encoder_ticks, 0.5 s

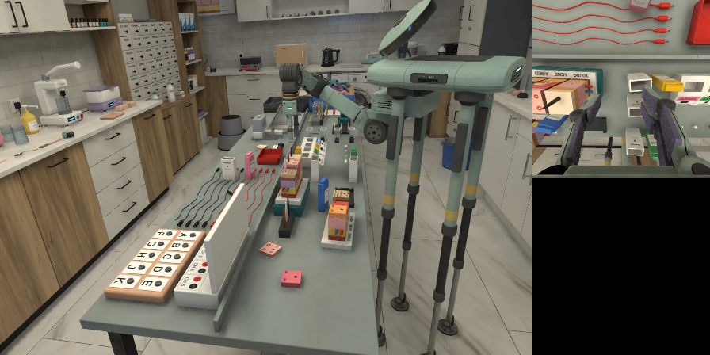R joints 1 116 -66 104 -57 104 83, 435 357 210, 0 1 -100, 50 -87 -1, 62. Torso joints 617. Base. Camera -431 1463 631, 62 -68 -39, -75 -66 -6
2059,3372,1298,3232,1394,3231,2996,62,617,0,0,2048

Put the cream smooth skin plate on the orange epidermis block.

2260,3343,1238,3241,1350,3192,3190,62,617,0,0,2048
